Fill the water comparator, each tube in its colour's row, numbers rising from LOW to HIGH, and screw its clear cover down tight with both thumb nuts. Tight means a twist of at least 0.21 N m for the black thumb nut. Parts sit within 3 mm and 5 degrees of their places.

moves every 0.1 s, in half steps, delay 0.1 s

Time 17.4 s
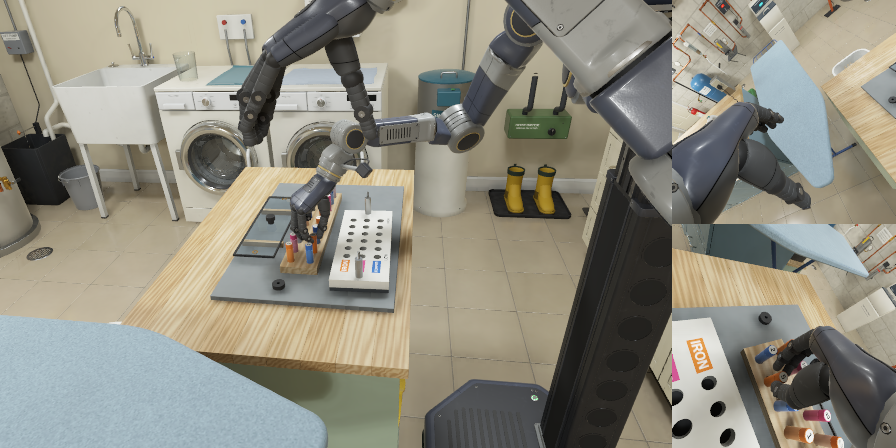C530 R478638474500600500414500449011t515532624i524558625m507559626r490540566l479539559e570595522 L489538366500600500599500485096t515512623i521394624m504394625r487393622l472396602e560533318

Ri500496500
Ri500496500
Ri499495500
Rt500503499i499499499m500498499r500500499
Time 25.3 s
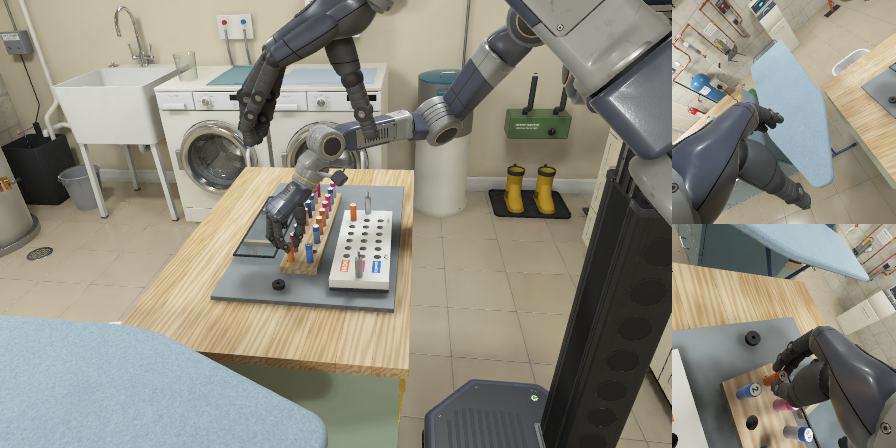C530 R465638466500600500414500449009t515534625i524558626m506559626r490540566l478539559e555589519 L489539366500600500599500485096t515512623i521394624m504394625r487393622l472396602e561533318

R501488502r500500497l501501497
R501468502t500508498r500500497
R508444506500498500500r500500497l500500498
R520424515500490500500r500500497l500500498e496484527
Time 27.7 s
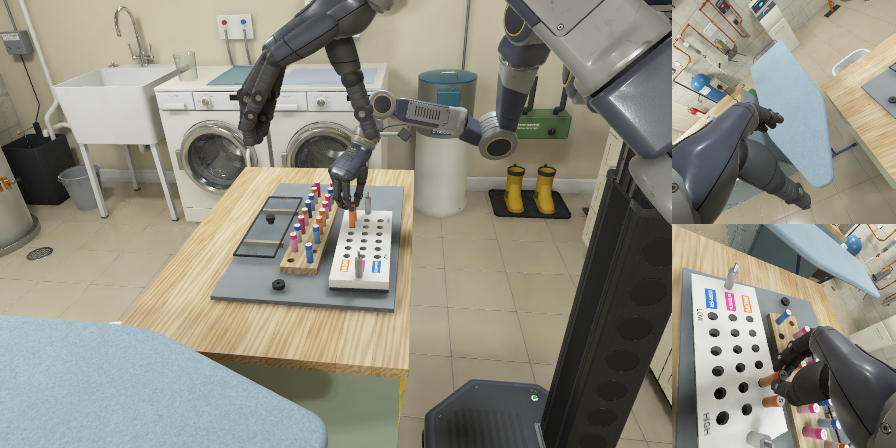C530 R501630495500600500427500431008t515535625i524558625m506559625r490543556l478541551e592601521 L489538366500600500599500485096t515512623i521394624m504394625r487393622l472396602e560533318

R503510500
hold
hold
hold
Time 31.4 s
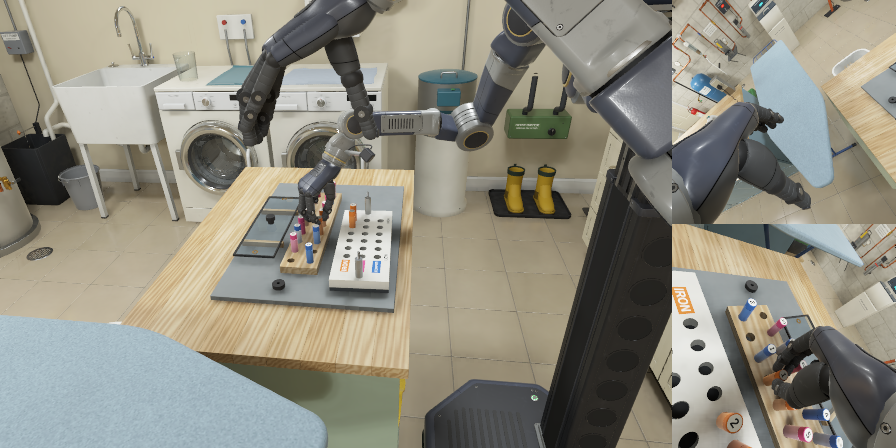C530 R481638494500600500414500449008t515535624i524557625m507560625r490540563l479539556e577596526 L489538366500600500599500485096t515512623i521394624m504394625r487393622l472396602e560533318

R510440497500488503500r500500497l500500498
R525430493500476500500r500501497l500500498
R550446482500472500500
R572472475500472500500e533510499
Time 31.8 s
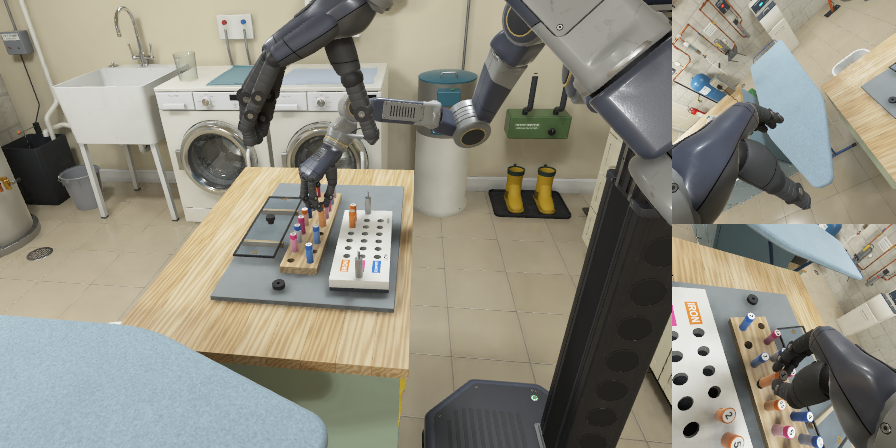C530 R484626493500600500419500441008t515535624i524557625m507559625r490540559l479539553e576594529 L489538366500600500599500485096t515512623i521394624m504394625r487393622l472396602e560533318

R577498474499482498500r500501498l500501499e547520482
R566514477
R540524486
R515528496502500499500r499501499l500501499
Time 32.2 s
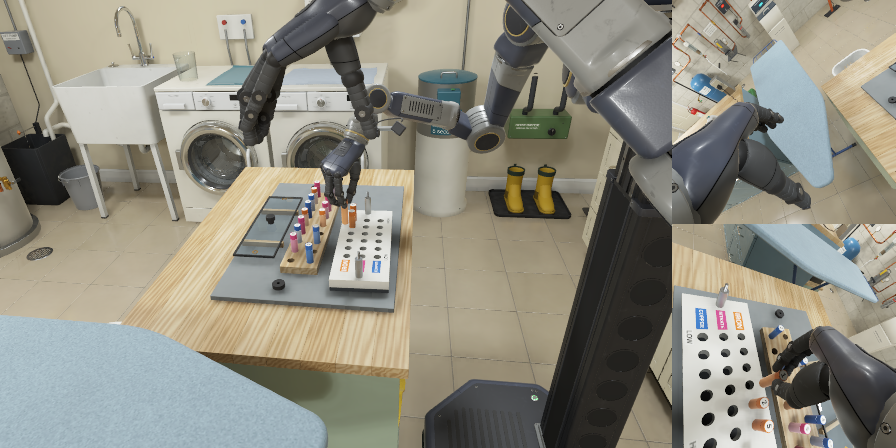C530 R499624488499600499427499431008t515535624i524557625m507559625r490541557l479540552e586599524 L490538366500600500599500485096t515512623i521394624m504394625r487393622l472396602e560533318

R503520500
hold
hold
hold
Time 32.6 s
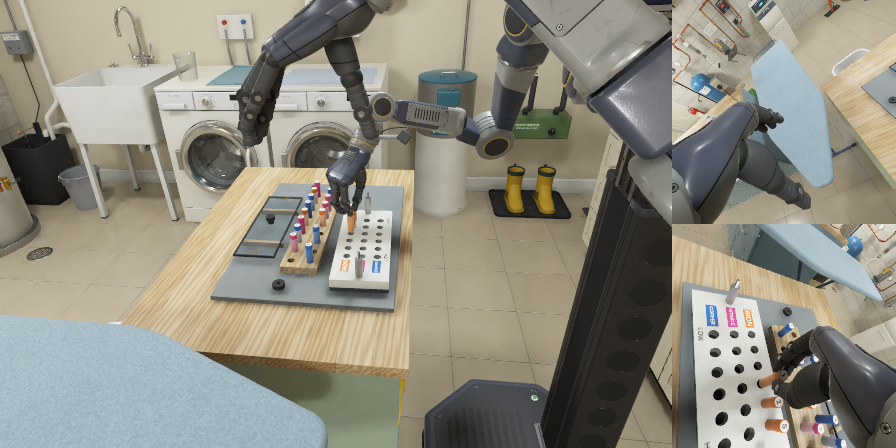C530 R500628487500600500427500431008t515535624i524557625m507559625r490542556l478541551e589600521 L489539366500600500599500485096t515512623i521394624m504394625r487393622l472396602e560533318

R503502500
R503506500
R501510502
R501510502
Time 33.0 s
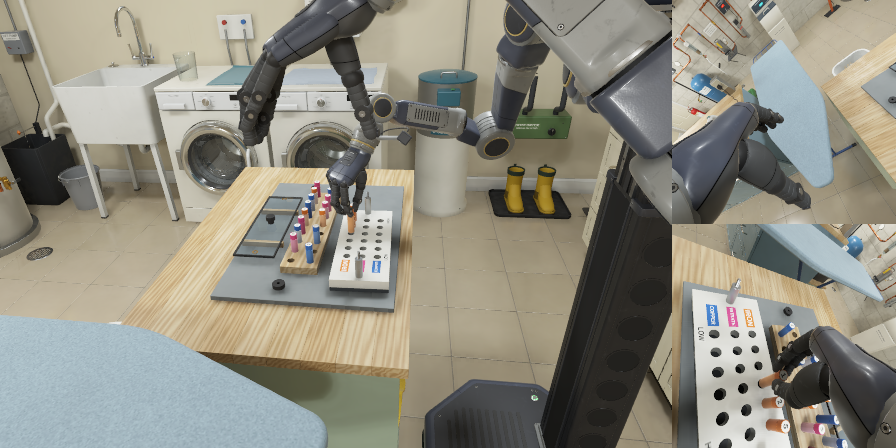C530 R500629487500600500427500431008t515535624i524557625m507559625r490542556l478541551e589600521 L490538366500600500599500485096t515512623i521394624m504394625r487393622l472396602e560533318

R503510500
R504510502
hold
hold
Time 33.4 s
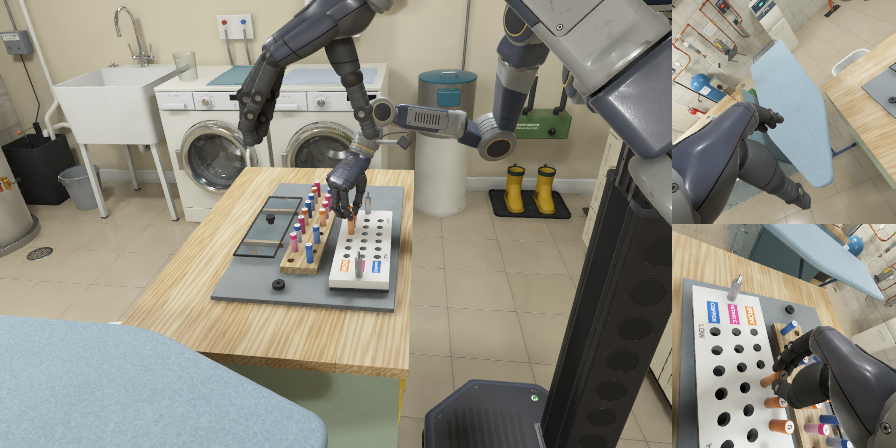C530 R500631487500600500427500431008t515535624i524557625m507559625r490542556l478541551e590601520 L489538366500600500599500485096t515512623i521394624m504394625r487393622l472396602e560533318

hold
R501512502t501505499i499497499m500497499
R501524502t501500500i500499500m500499500
Rt500499500i500502500m500502500
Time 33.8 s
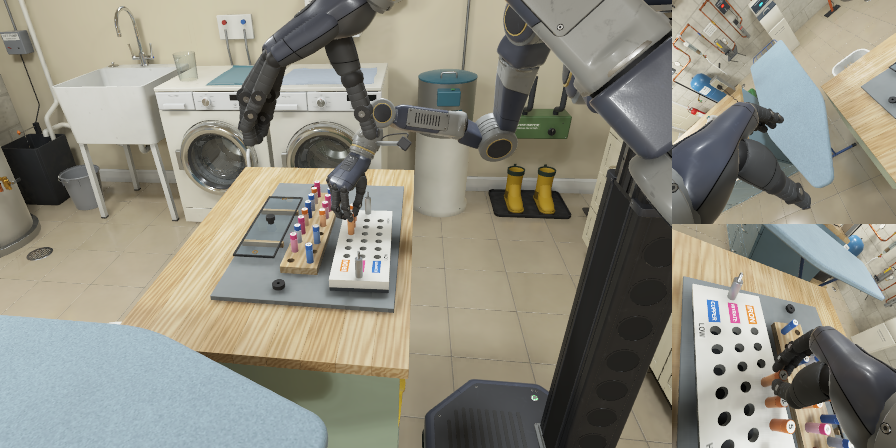C530 R500633487500600500427500431008t515535624i524557625m507559625r490542556l478541551e590601519 L489538366500600500599500485096t515512623i521394624m504394625r487393622l472396602e560533318

R503500500t500498500i500503500m500503500
R504478502t500497500i500504500m500504500
R501456504t500497500i500503500m500503500
R487436516500508500500i500504500r500500503l500500502
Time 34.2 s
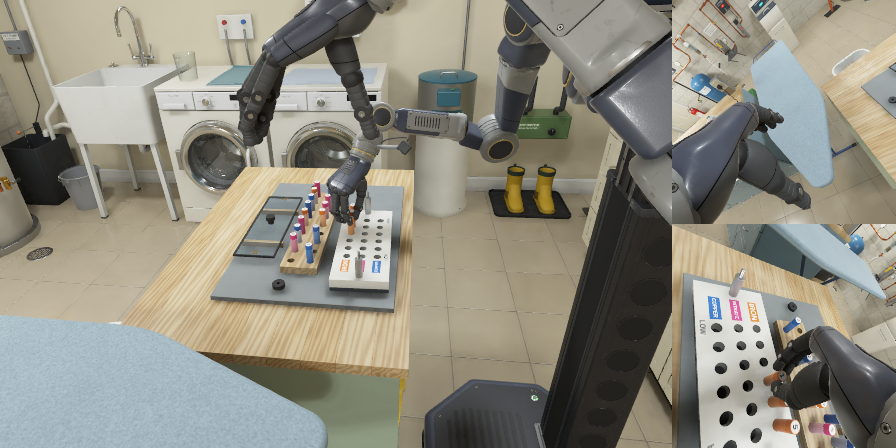C530 R500633487500600500427500431014t515532624i524560625m507562625r490542556l478541551e591601519 L489538366500600500599500485096t515512623i521394624m504394625r487393622l472396602e560533318

R471430531500516500500t500498500m500501500r500499504l500499503
R454450548498520501500r501497505l501498506e454470551
R441482561498520501500i500501500r500499505
R443522560500520500500r500500504l500500503
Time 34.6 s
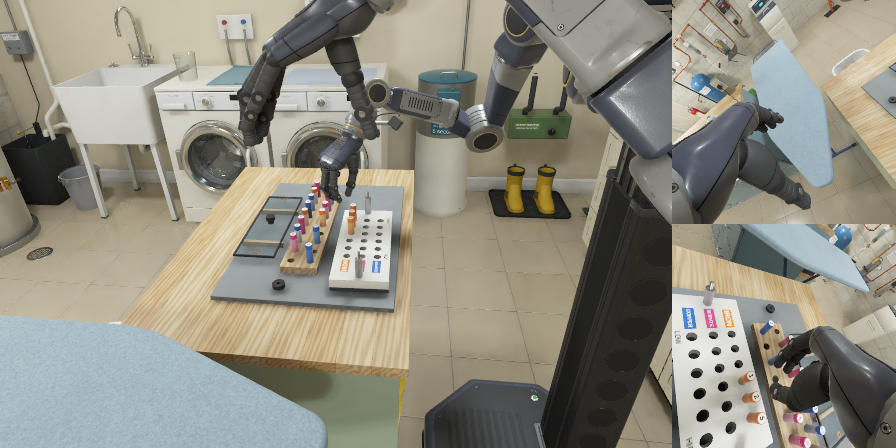C530 R494620493500600500421500439020t515530624i524564625m507564625r490541560l478540554e583597528 L489539366500600500599500485096t515512623i521394624m504394625r487393622l472396602e560533318

R452552549500518500500r500501503l500500502
R473566530r500500502l500500502
R490566513501504502500r500500502
R501554504
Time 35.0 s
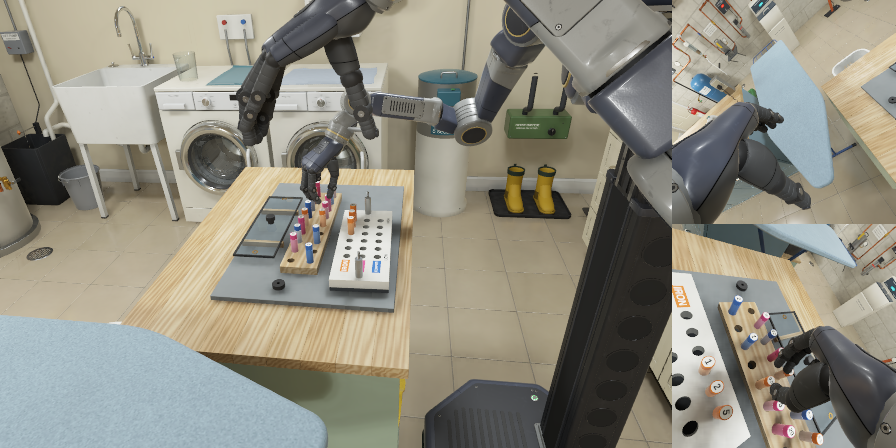C530 R483629504501600500414500449020t515529624i524564625m507564625r490541565l478540558e579595530 L489538366500600500599500485096t515512623i521394624m504394625r487393622l472396602e560533318

R503534500
R503516500
hold
hold
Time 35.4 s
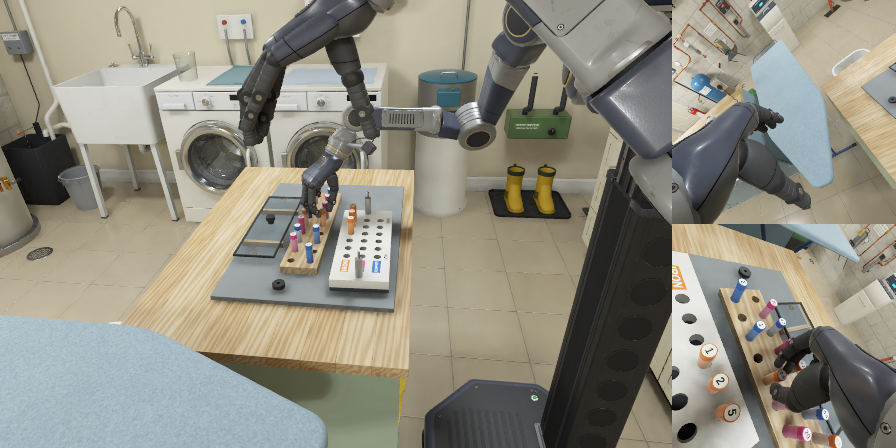C530 R483638504500600500414500449020t515529624i524564625m507564625r490540566l478540559e580596527 L490538366500600500599500485096t515512623i521394624m504394625r487393622l472396602e560533318

hold
Rt500504500i500495500m500496500
hold
Rt500504500i500494500m500496500
Rt500504500i500494500m500495500
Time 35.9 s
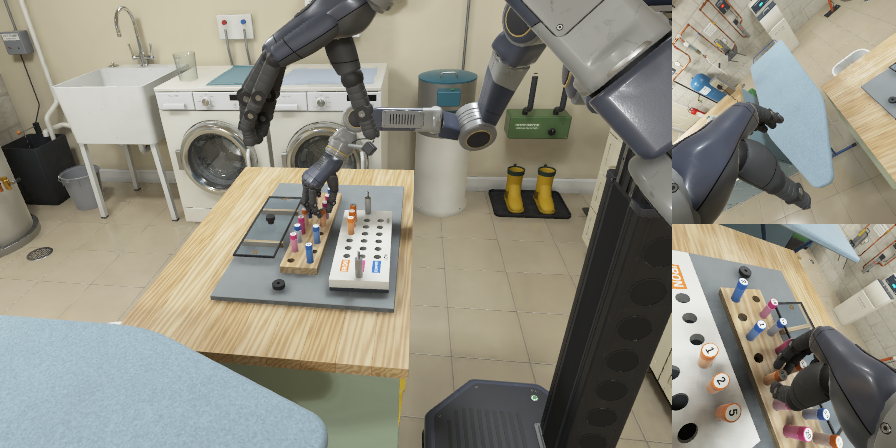C530 R483638504500600500414500449014t515532624i524561626m507561625r490540566l478540559e580596527 L489538366500600500599500485096t515512623i521394624m504394625r487393622l472396602e560533318

Ri500494500
Rt499500500i499499500m499500500
Rt500505498i499498499m499499499r500500499
Rt501510497i499497498m500497498r500500497l501500498
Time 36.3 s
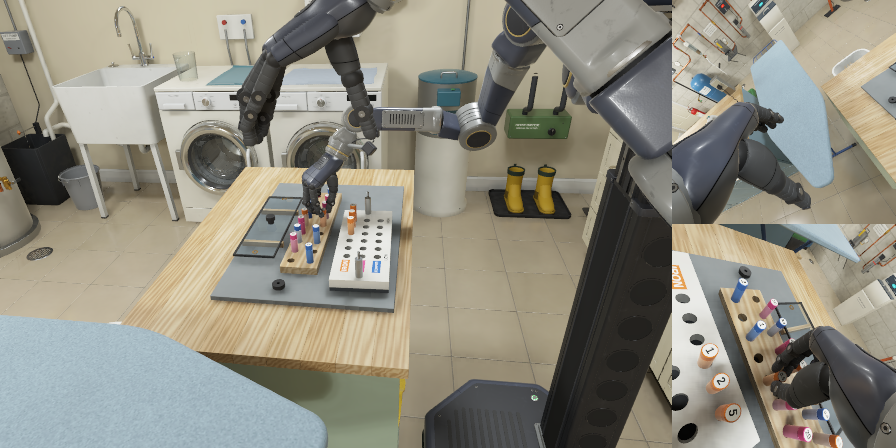C530 R483638504500600500414500449010t515532625i524556626m506559626r490540566l478540559e580596527 L489538366500600500599500485096t515512623i521394624m504394625r487393622l472396602e560533318

Rt501509497
Rt501508498i499496498r500500497l501500497
R503488500m500496499r500500497
R503470500i499495499l500500498
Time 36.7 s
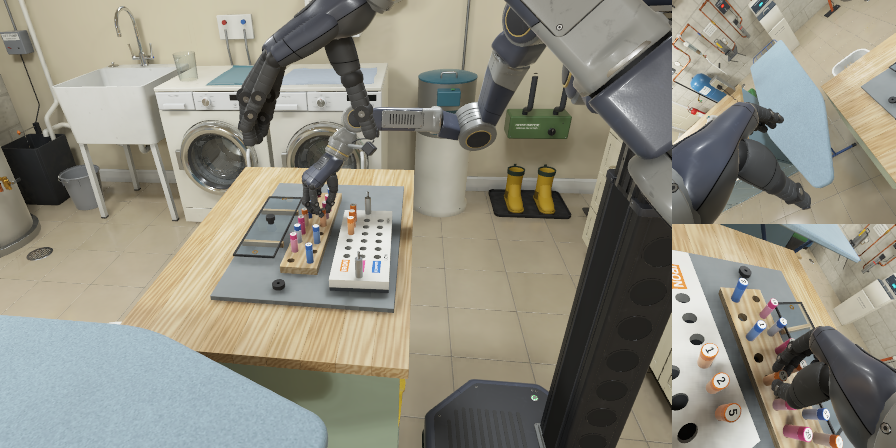C530 R483638504500600500414500449008t515535624i524557625m507559625r490540563l479540557e580596527 L489538366500600500599500485096t515512623i521394624m504394625r487393622l472396602e560533318

R503444500498496501500r500500497l500500498
R504418499498490501500e478476533
R510408490500486500500r500501497l500501498
R520410471500486500500
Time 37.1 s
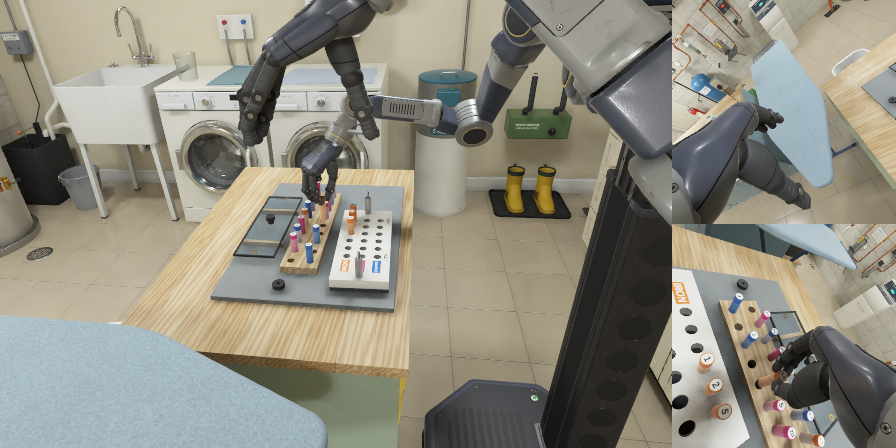C530 R483626504499600500416499446008t515534624i524556626m507559625r490540559l479540554e578594531 L489538366500600500599500485096t515512623i521394624m504394625r487393622l472396602e560533318

R535428448500486500500t501509497m499495498l500501498
R548456430500486500500t501511497i498495498r500501498l500501498
R554492420499484498500i498494498
R550524423499484498500r499501499
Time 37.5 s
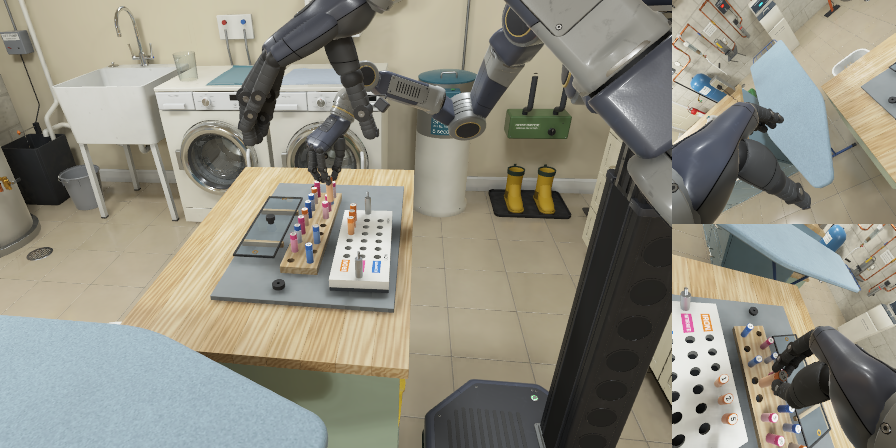C530 R490611493499600500422499438008t515535624i524556626m506558625r490541557l478541552e576592533 L489538366500600500599500485096t515512623i521394624m504394625r487393622l472396602e560533318

R540548439500488500500t501509498i499495498r499502499e530524468
R527564463t501507498i499496498m500496498
R515564483r500501500
R506552495
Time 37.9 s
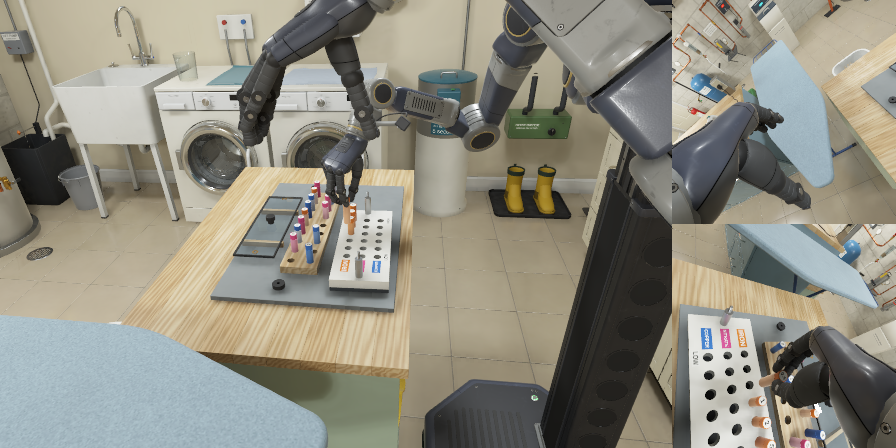C530 R498620480500600500427500431008t515534624i524557625m506558625r490543556l478542551e583598525 L489538366500600500599500485096t515512623i521394624m504394625r487393622l472396602e560533318

R503532500
hold
R503502503
hold
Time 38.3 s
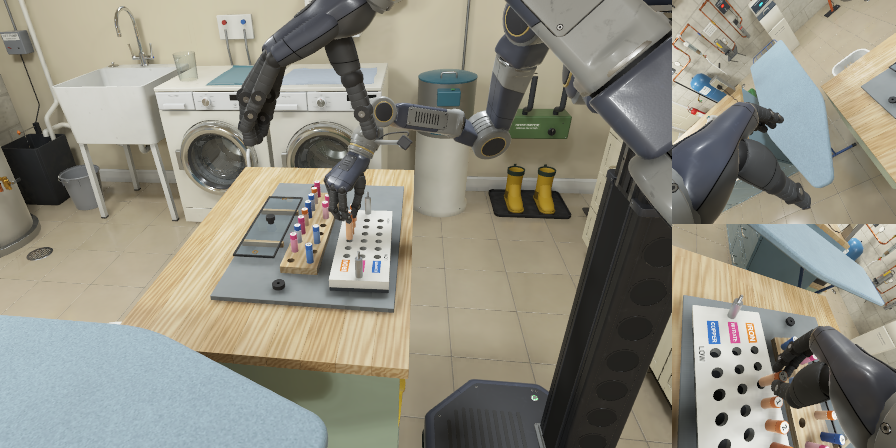C530 R499628479500600500427500431008t515534624i523557625m506558625r490543556l478542551e586600521 L489538366500600500599500485096t515512623i521394624m504394625r487393622l472396602e560533318

hold
R503500503
R503502503
R503504503
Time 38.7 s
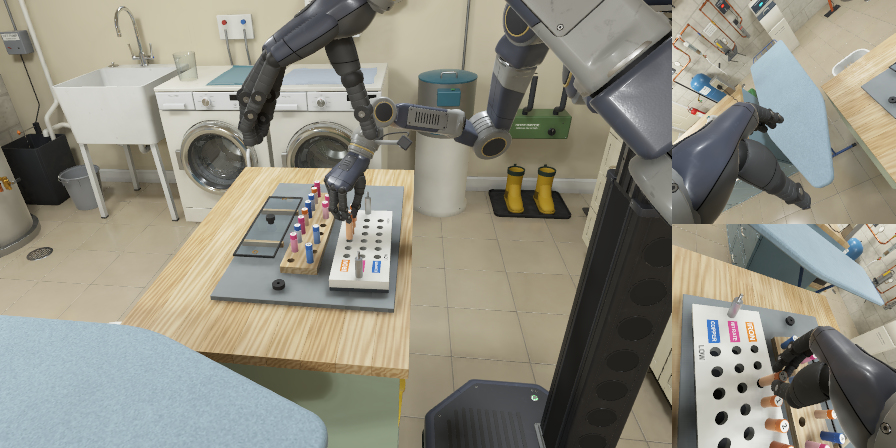C530 R499628479500600500427500431008t515534624i523557625m506558625r490543556l478542551e587600521 L489538366500600500599500485096t515512623i521394624m504394625r487393622l472396602e560533318

R503504503
R501506502
R503508500
R503510500
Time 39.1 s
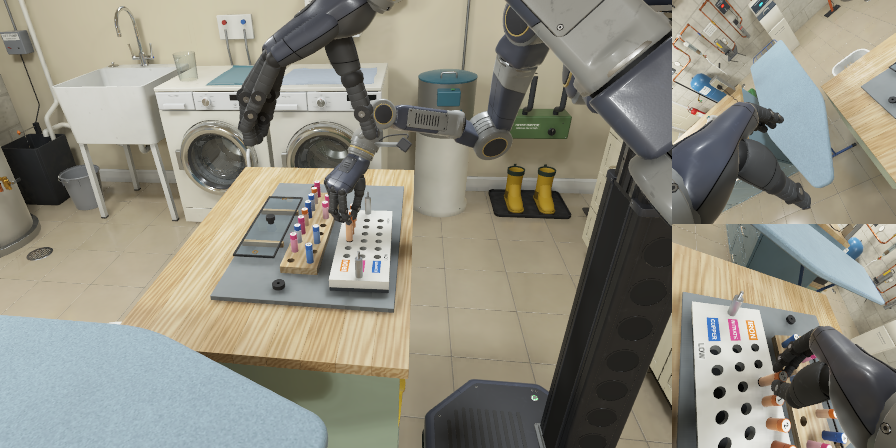C530 R499630479500600500427500431008t515534624i523557625m506558625r490543556l478542551e587600521 L489538366500600500599500485096t515512623i521394624m504394625r487393622l472396602e560533318

R502510499
hold
hold
hold
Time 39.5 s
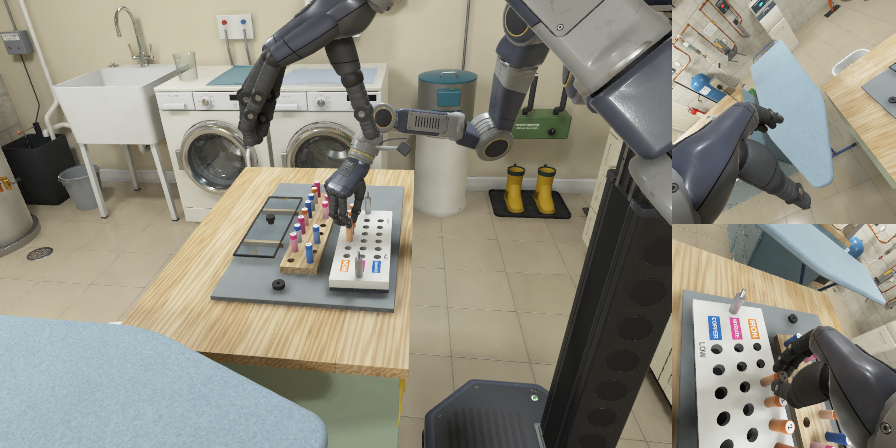C530 R499632479500600500427500431008t515534624i523557625m506558625r490543556l478542551e588601520 L489538366500600500599500485096t515512623i521394624m504394625r487393622l472396602e560533318

R503512500t500504499i500498500m500498499
R503522500t500499500i500499500m500499500
R501516502t500498500i500501500m500501500
R501500502t500497500i500503500m500503500
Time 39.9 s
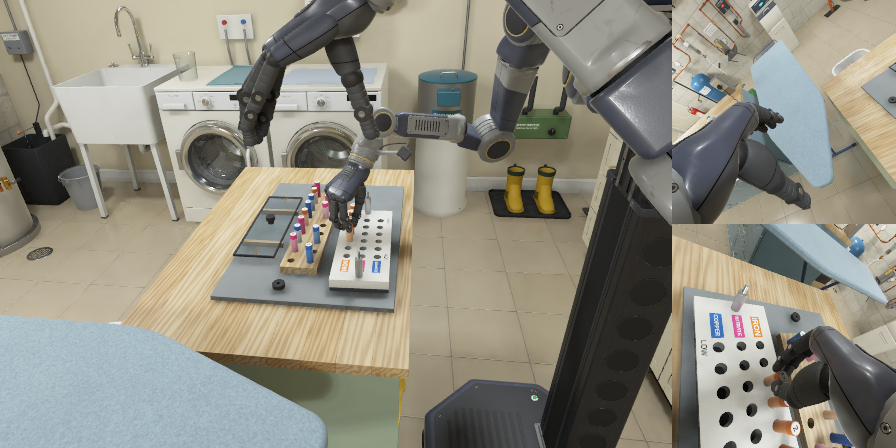C530 R499635479500600500427500431010t515533624i524557626m506559625r490543556l478542551e589601519 L489538366500600500599500485096t515512623i521394624m504394625r487393622l472396602e560533318

R501478502t500497500i500505500m500504500
R499456506t500496500i500506500m500505500r500499502l500499501
R485440520500506500500t500498500r500498505l500500503
R465434536500512500500r500499504l500499503e451470550
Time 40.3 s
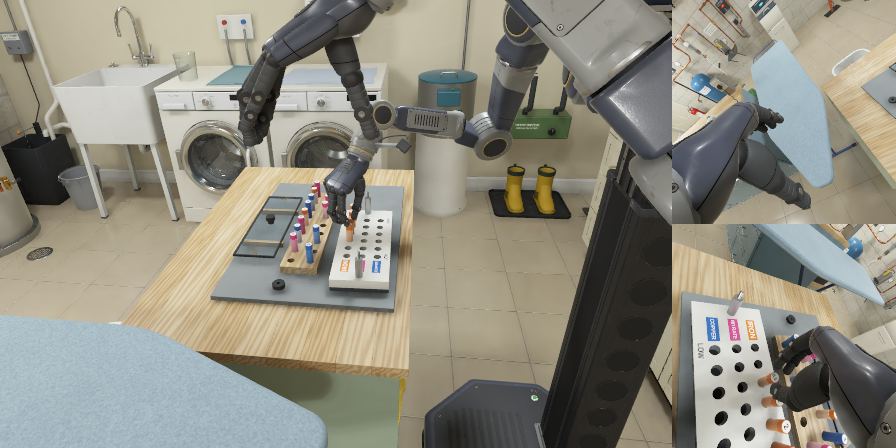C530 R498628480500600500427500432019t515529624i524563626m506564625r490542557l478541552e587600520 L489538366500600500599500485096t515512623i521394624m504394625r487393622l472396602e560533318

R448448553500514500500i500501500r500497504l501498506
R438472566499514498500r500498504
R433492570500516500500l500500503
R433508570501516502500r500500502l500500502
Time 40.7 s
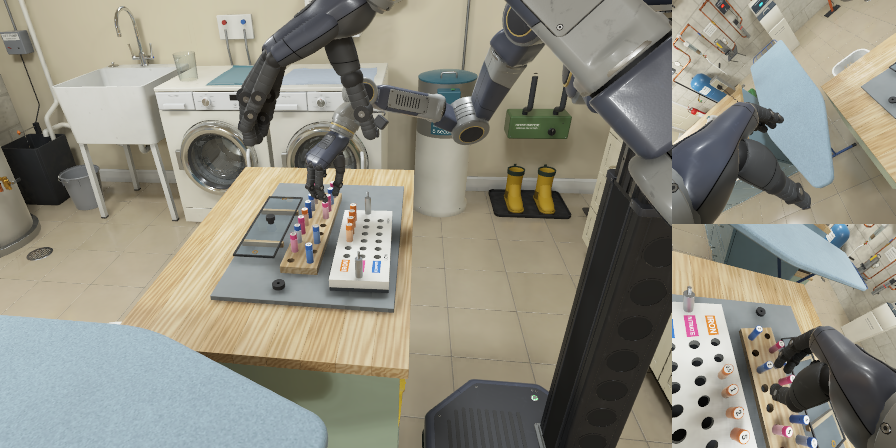C530 R486619492500600500420500440021t515529624i524564626m506565625r490539563l479539558e576594530 L489538366500600500599500485096t515512623i521394624m504394625r487393622l472396602e560533318

R438532563498514501500r500500502
R449552555498514501500
R469562535r500501501
R488564517r500501501e501504494
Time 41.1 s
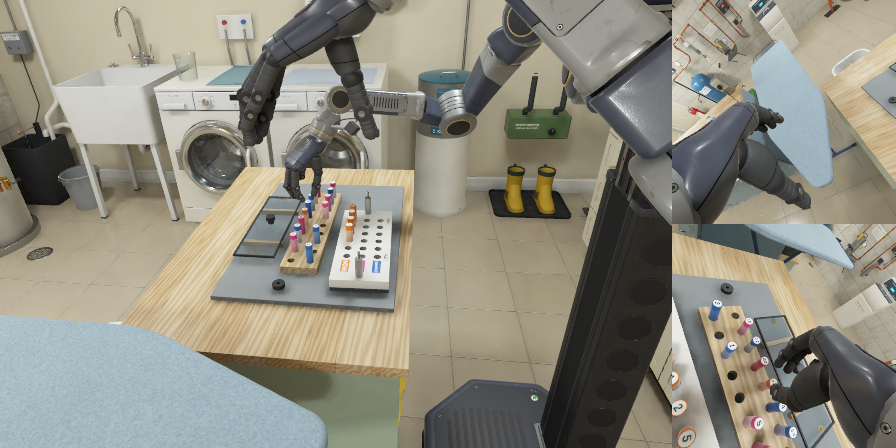C530 R473627505501600499414500449021t515529624i524564626m506565625r490540565l478539559e569589533 L489538366500600500599500485096t515512623i521394624m504394625r487393622l472396602e561533318

R498552504
R501534502
R503516500
hold
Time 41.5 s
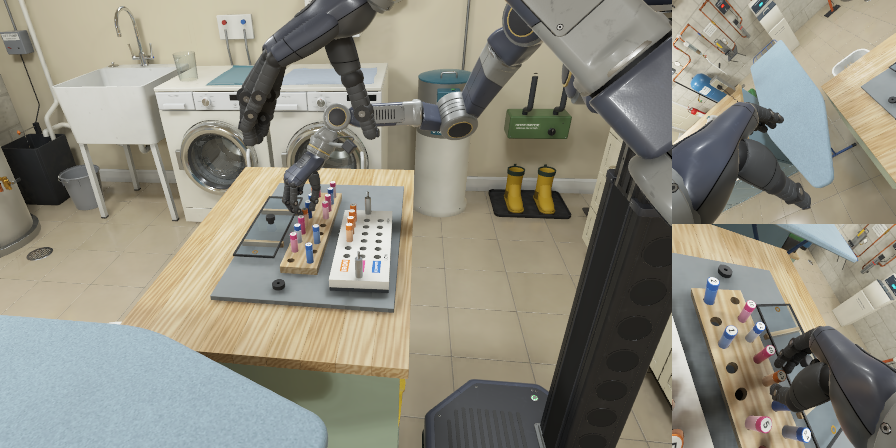C530 R472637506500600500414500449021t515529624i524564626m506565625r490540566l478539559e569590531 L489538366500600500599500485096t515512623i521394624m504394625r487393622l472396602e561533318

R503500500
hold
Rt500505500i500495500m500496500
Ri500494500m500495500
Rt500505500i500494500m500495500
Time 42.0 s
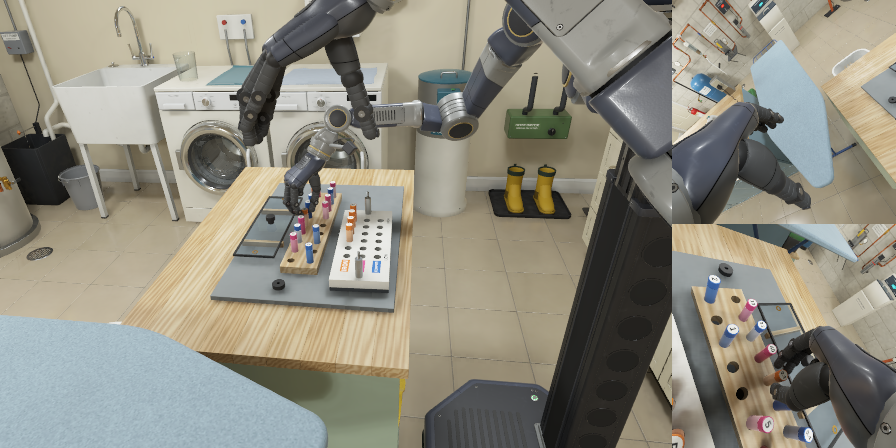C530 R472638506500600500414500449016t515531624i524562626m506563625r490540566l478539559e570591531 L489538366500600500599500485096t515512623i521394624m504394625r487393622l472396602e560533318

Rt500505500i500494500m500495500
Rt500503500i500494500m500495500
Rt500502499i500498499m500499499
Rt501507497i499498498m500498498r500500499l501500499
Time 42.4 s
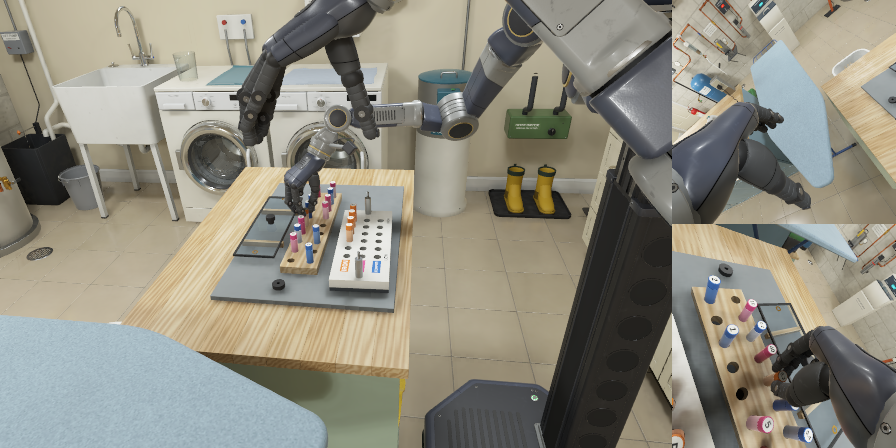C530 R472638506500600500414500449009t515533625i524556626m506558626r490540566l478539559e570591531 L489538366500600500599500485096t515512623i521394624m504394625r487393622l472396602e560533318

Rt501512496i499497498m500497498r500500497l501500497
R501496502t501513496i499495498m500495498
R501478502t501511497i499494498r500500497l501500497
R503456500r500500497l501500498
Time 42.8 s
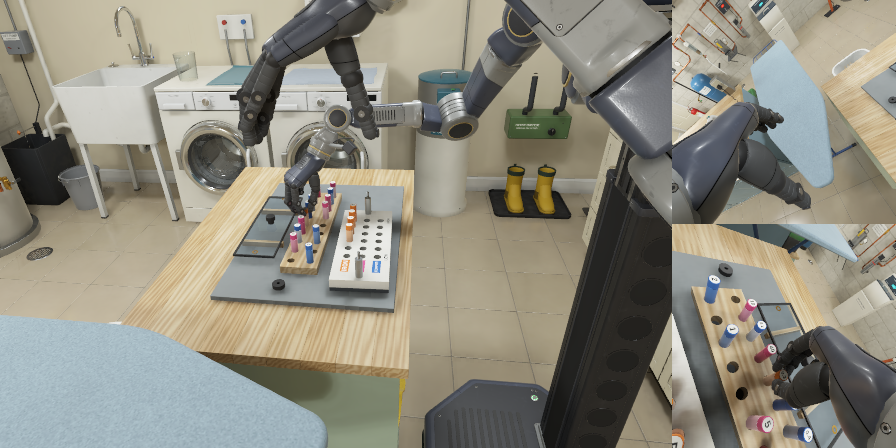C530 R472637506500600500414500449008t515535624i524557625m506559625r490540563l479539557e570591531 L489538366500600500599500485096t515512623i521394624m504394625r487393622l472396602e560533318

R503430500500496500500l500500498
R506410498500490500500r500500497l500500498
R519408479500488500500
R533422458500488500500r500501497l500501498e493486516
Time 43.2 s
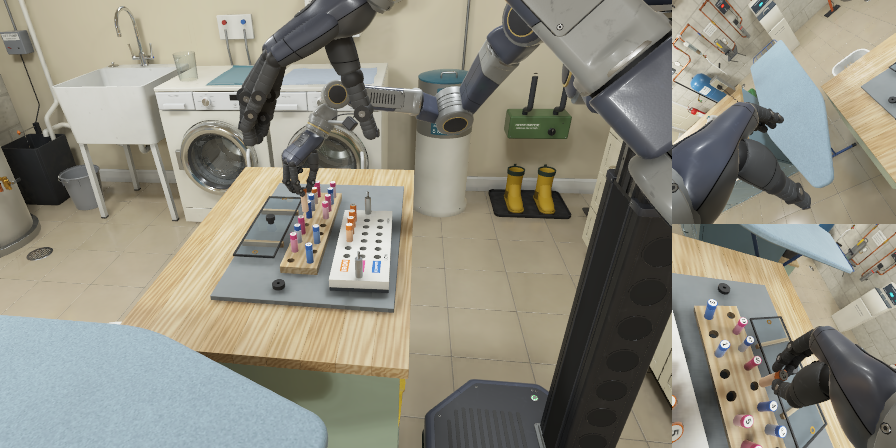C530 R473621505500600500416500445008t515535624i524557625m506559625r490540560l479539554e568588534 L489538366500600500599500485096t515512623i521394624m504394625r487393622l472396602e561533318

R548450438500488500500e505500503
R562478424499488498500e515514487
R567492417499488498500m500494497r500501498l500501499e519522479
R564500417500488500500e519524476
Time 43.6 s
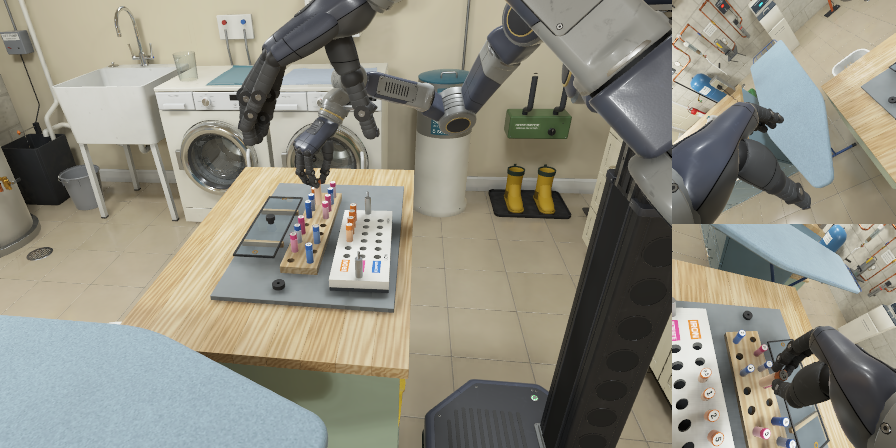C530 R484612490500600500422500438008t515535624i524557625m506559625r490541558l479540552e569588534 L489538366500600500599500485096t515512623i521394624m504394625r487393622l472396602e561533318

R562516418500488500500e523526471
R559532426500490500500r499501499l500501499
R541550449499494498500
R524564473
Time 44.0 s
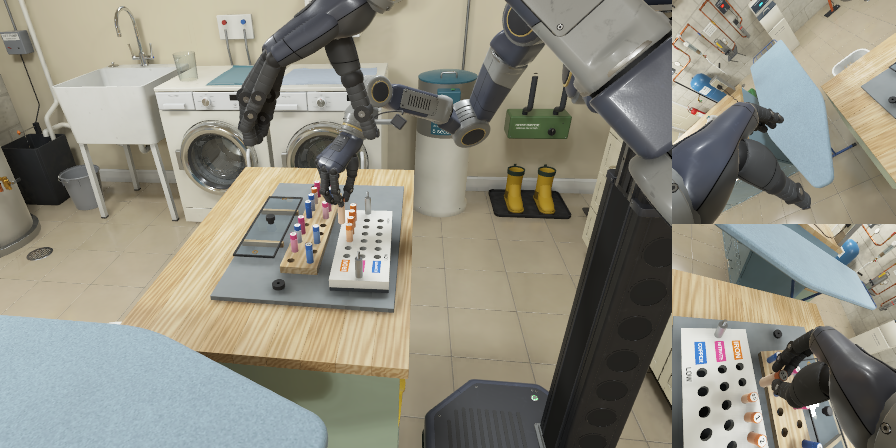C530 R496617473499600500427500432008t515535624i524557625m506559625r490542556l478542551e575594528 L489538366500600500599500485096t515512623i521394624m504394625r487393622l472396602e560533318

R511560491
R504542499
R501522502
hold
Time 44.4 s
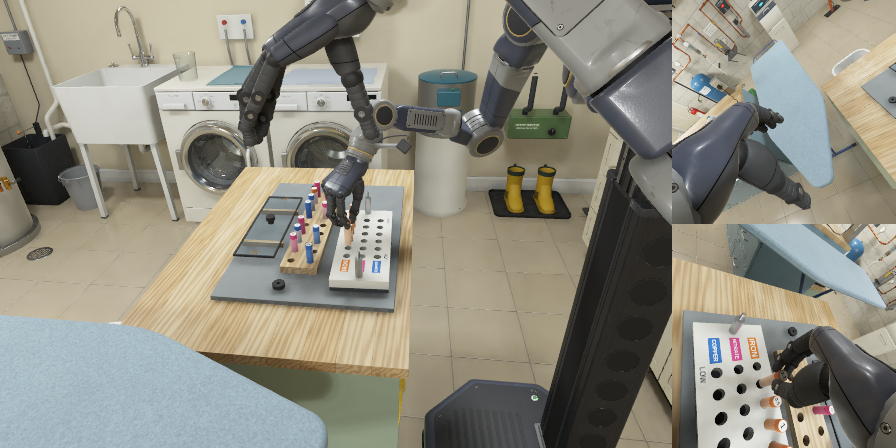C530 R498628471500600500427500431008t515535624i524557625m506559625r490542556l478542551e582599522 L489538366500600500599500485096t515512623i521394624m504394625r487393622l472396602e560533318

hold
hold
R504500502
R505504503
R503508503
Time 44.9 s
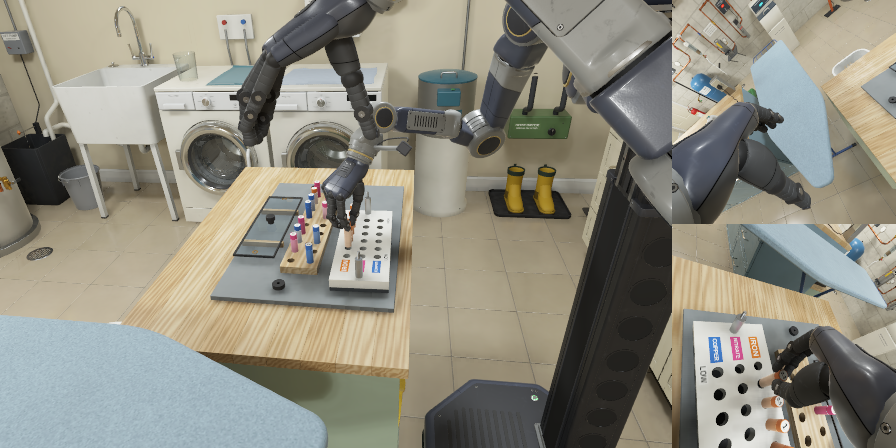C530 R498629471500600500427500431008t515535624i524557625m506559625r490542556l478542551e583599522 L489538366500600500599500485096t515512623i521394624m504394625r487393622l472396602e560533318

R503510503
R501510502
R501508502
R503506500
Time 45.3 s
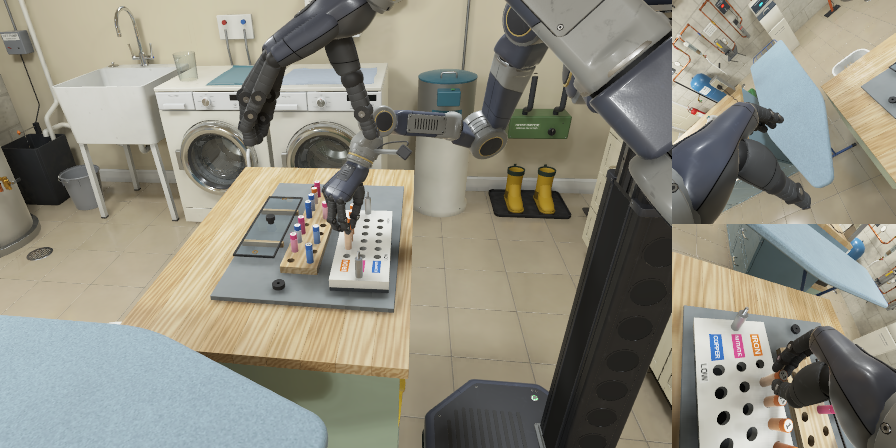C530 R498631471500600500427500431008t515535624i524557625m506559625r490542556l478542551e584600521 L489538366500600500599500485096t515512623i521394624m504394625r487393622l472396602e560533318

hold
hold
hold
R503512503t501505499i499497499m500497499
R503522503t500501500i500499500m500499500
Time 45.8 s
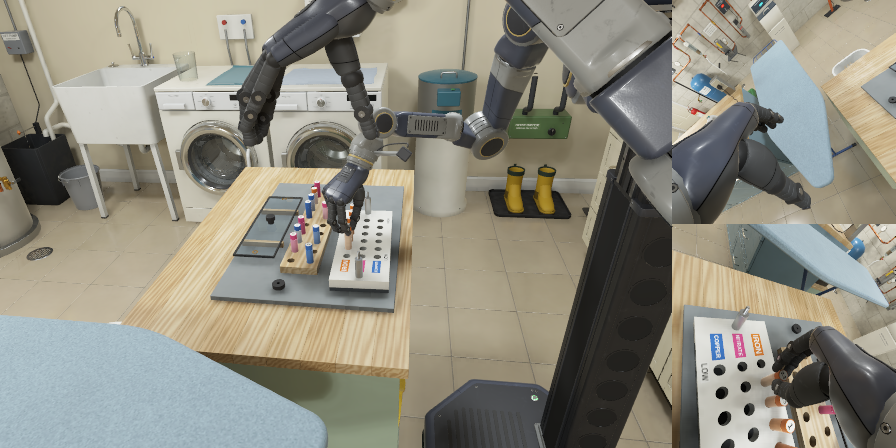C530 R498632471500600500427500431008t515535624i524557625m506559625r490542556l478542551e584600520 L489538366500600500599500485096t515512623i521394624m504394625r487393622l472396602e560533318

R503516500t500499500i500502500m500502500
R503500500t500498500i500503500m500503500
R503476500t500497500i500504500m500504500
R501452504t500496500i500506500m500504500r500499502l500499501e479488522
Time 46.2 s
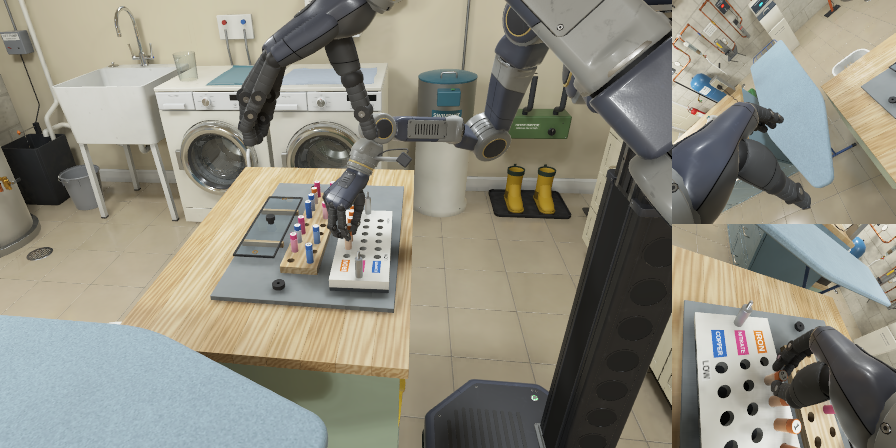C530 R498634471500600500427500431012t515533625i524559625m506561625r490542556l478542551e585600519 L489538366500600500599500485096t515512623i521394624m504394625r487393622l472396602e560533318

R499432514500502500500r501497503l501497503e470482532
R493422529500506500500r500499506l500499504e468480534
R482448561500508500500i499501500r500499504l501499503e480482532
R474482588500508500500r500500503l500501504e494484531
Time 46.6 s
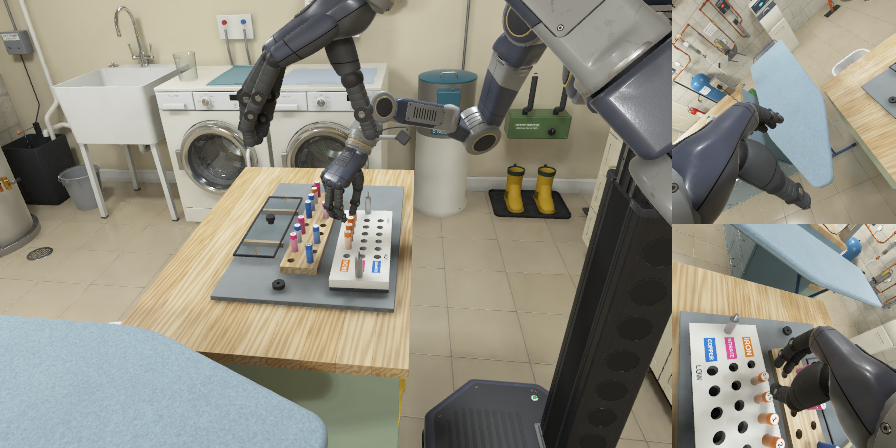C530 R497621474500600500426500433020t515529624i524564625m506565625r490540559l478540554e580597525 L489539366500600500599500485096t515512623i521394624m504394625r487393622l472396602e560533318

R468498601500510500500r500500502l501499504e500484531
R470500602500510500500r500500502l501499504
R470498602500508500500r500500502
R468498601500508500500r500500502l500500501
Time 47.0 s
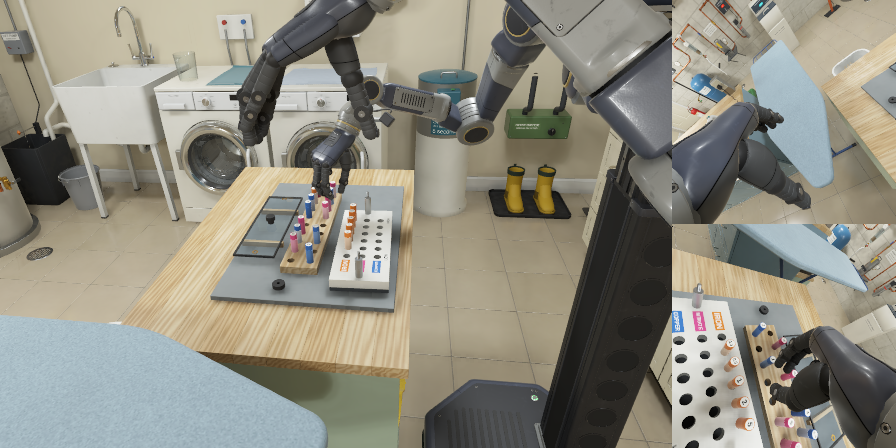C530 R491619495500600500421500438021t515529624i523565625m506565625r490540563l479539558e579594531 L489538366500600500599500485096t515512623i521394624m504394625r487393622l472396602e560533318

R468500601500508500500r500500502
R468500601501508502500
R468498601501508502500e483468532
R470502596500508500500e481468531
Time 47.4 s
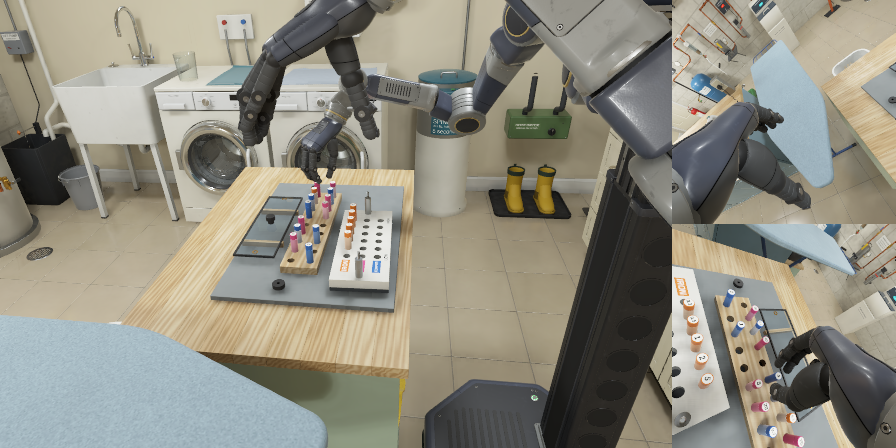C530 R483619517500600500418500443021t515529624i523565625m506565625r490540566l479539560e577589538 L489538366500600500599500485096t515512623i521394624m504394625r487393622l472396602e560533318

R476528581500510500500e484482515
R481554556501508502500e492498499
R492568528501504502500e497508490
R501568507
